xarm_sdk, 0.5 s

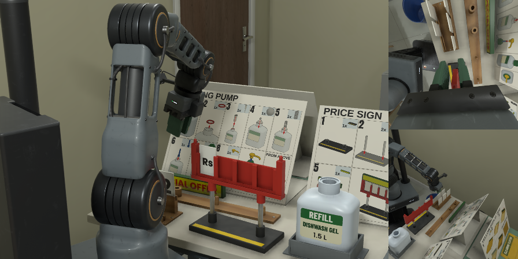R 375 274 246, -11 30 -95, 95 32 -1, 22. Camera -455 -869 663, 59 76 -29, 79 -62 -2
arm.set_servo_cartesian([374.7, 274.0, 245.6, -179.5, -18.4, 108.5])
arm.set_gripper_position(200)

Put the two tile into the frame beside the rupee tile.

arm.set_servo_cartesian([365.7, 306.1, 159.1, -179.8, -18.8, 110.9])
